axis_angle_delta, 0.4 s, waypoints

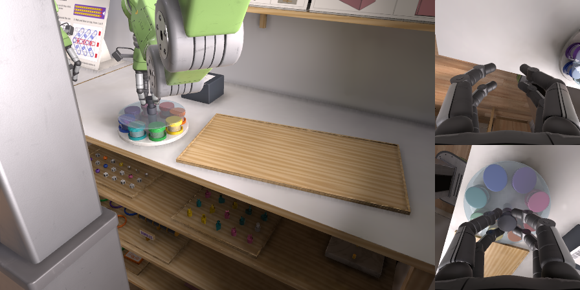R 410 227 899, 0 0 -100, 85 53 0, 14, tips 19 -16 147, 18 14 146, -18 16 146, -18 -13 146. L 328 496 935, 0 0 -100, 23 -97 0, 40, tips 18 28 147, 18 -28 147, -18 -28 146, -18 28 147. Base. Camera -256 -385 1277, 74 43 -52, 51 -86 1

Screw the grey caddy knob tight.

right position: -0.1 0.0 0.2; rotation: 0.07 0.10 -0.99 0.8; gripper: 12.1; thumb: -0.1 -5.3 -0.1; index: 0.0 5.4 0.0; middle: 0.0 5.3 0.0; ring: 0.0 -5.6 0.0
left position: 0.0 0.0 0.0; gripper: 4.0; thumb: 0.0 0.0 0.0; index: 0.0 0.0 0.0; middle: 0.0 0.0 0.0; ring: 0.0 0.1 0.0
base: 0.0 0.0 0.0
